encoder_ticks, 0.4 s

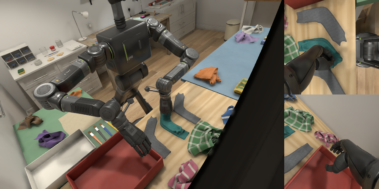R joints 75 78 -85 110 -116 48 -148, 461 -361 972, 0 0 -100, 98 17 0, 55, tips 15 12 124, 21 82 125, 4 82 125, -12 83 121, -28 85 110. L joints 60 8 -87 94 60 -90 29, 309 -33 847, -34 49 -80, -45 67 60, 0, tips 15 -51 122, 21 -59 124, 4 -53 124, -13 -53 122, -27 -55 109. Torso joints 357. Base. Camera 843 -561 1619, -63 44 -64, 68 72 -17
2897,2930,1081,3305,732,2596,360,55,15,12,124,21,82,125,4,82,125,-12,83,121,-28,85,110,2728,2143,1063,3119,2727,1021,2375,0,15,-51,122,21,-59,124,4,-53,124,-13,-53,122,-27,-55,109,357,0,0,2048

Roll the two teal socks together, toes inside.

2897,2930,1081,3305,732,2596,361,55,15,11,124,21,82,125,4,82,125,-12,82,122,-28,85,110,2749,2017,1047,2905,2799,936,2304,0,16,-57,119,21,-54,123,4,-52,124,-13,-53,122,-27,-55,109,357,0,0,2048
